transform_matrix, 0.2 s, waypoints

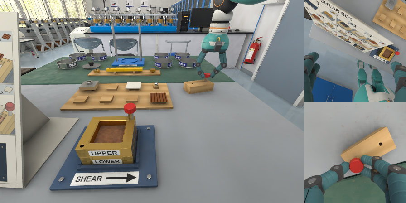R 548 -451 67, 0 0 -100, 62 79 0, 18, tips 0 -18 144, 12 18 146, -12 16 145. L 504 206 425, 0 0 -100, 0 -100 0, 126, tips 0 75 145, 12 -74 147, -12 -74 147. Base. Head -25 33. Camera 189 -38 258, 76 -35 -54, -42 -91 0
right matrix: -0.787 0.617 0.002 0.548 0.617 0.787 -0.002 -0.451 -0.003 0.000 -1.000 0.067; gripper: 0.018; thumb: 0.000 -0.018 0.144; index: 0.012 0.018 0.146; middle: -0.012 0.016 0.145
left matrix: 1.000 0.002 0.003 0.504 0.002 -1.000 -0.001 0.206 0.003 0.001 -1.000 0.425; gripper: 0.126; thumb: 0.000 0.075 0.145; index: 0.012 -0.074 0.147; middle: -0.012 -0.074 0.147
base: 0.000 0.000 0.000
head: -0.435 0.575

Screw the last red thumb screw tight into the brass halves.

right matrix: -0.787 0.617 0.002 0.548 0.617 0.787 -0.002 -0.451 -0.003 -0.001 -1.000 0.067; gripper: 0.003; thumb: 0.000 -0.013 0.143; index: 0.012 0.010 0.144; middle: -0.012 0.013 0.144
